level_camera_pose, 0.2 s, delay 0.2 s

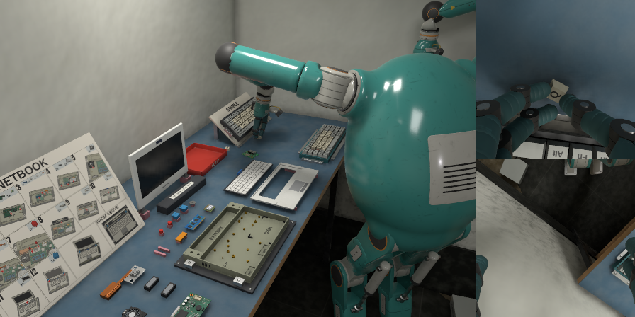R 653 448 1446, 0 100 0, -97 0 -25, 126, tips 0 -75 146, 12 74 147, -12 74 147. L 67 679 1509, -14 98 11, -38 5 -92, 4, tips 0 12 146, 12 -13 147, -12 -5 146. Base. Camera 710, -1 46 89, 100 2 0
R663612611500600500403500475126t500500500i500500500m500500500 L517670627486598511462505408004t500500500i500500500m500500500 B500500500

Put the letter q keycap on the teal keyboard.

L531661618483598502517505402000t500497499i500504499
